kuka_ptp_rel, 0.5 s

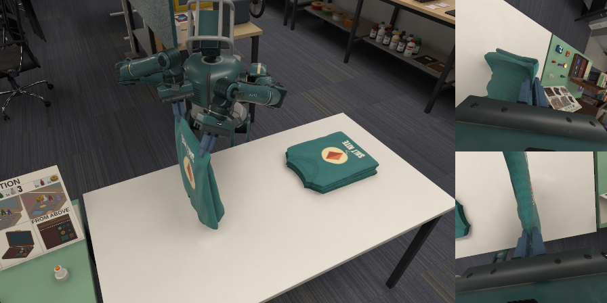R joints 121 14 -80 67 -74 105 -154, 494 -35 403, 19 11 -98, 54 -84 1, 8. L joints 111 14 -74 48 87 -83 75, 660 80 395, 51 -27 -81, 46 -71 53, 7. Torso joints 291. Base. Camera 1418 261 1084, -74 -10 -66, -13 99 -1

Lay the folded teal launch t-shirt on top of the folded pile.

R: PTP_REL {A1 0.04, A2 0.01, A3 0.02, A4 0.09, A5 0.02, A6 0.01, A7 0.09}
R: GRIP(4.2)
L: PTP_REL {A1 0.02, A2 0.11, A3 0.01, A4 0.21, A5 0.01, A6 -0.02, A7 0.11}
L: GRIP(4.4)
SET_base({forward -8.6, left 13.6, turn_left 0.01})
